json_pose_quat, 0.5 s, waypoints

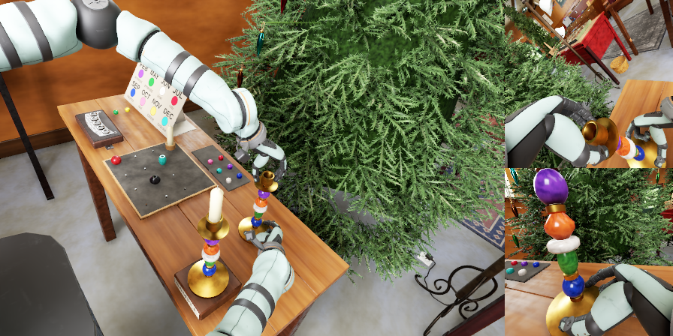R 579 -10 15, 2 80 -60, 100 -1 2, 38, tips 21 6 104, 19 75 106, 5 37 56. L 578 4 209, 0 0 -100, -93 37 0, 34, tips 14 -16 105, 20 -63 105, 5 -63 105. Base. Camera 172 -323 662, 56 52 -64, 76 -63 15
{"right": {"position": [0.579, -0.010, 0.015], "rotation": [0.309, -0.632, -0.633, -0.324], "gripper": 0.038, "thumb": [0.021, 0.006, 0.104], "index": [0.019, 0.075, 0.106], "middle": [0.005, 0.037, 0.056]}, "left": {"position": [0.578, 0.004, 0.209], "rotation": [0.002, 0.560, -0.829, -0.001], "gripper": 0.034, "thumb": [0.014, -0.016, 0.105], "index": [0.020, -0.063, 0.105], "middle": [0.005, -0.063, 0.105]}, "base": [0.000, 0.000, 0.000]}

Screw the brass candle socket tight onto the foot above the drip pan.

{"right": {"position": [0.577, -0.010, 0.003], "rotation": [0.312, -0.637, -0.632, -0.312], "gripper": 0.023, "thumb": [0.013, 0.011, 0.104], "index": [0.013, 0.068, 0.106]}, "left": {"position": [0.580, 0.003, 0.208], "rotation": [0.001, 0.712, -0.702, 0.000], "gripper": 0.025, "thumb": [0.013, -0.019, 0.105], "index": [0.021, -0.061, 0.105], "middle": [0.005, -0.054, 0.105]}}
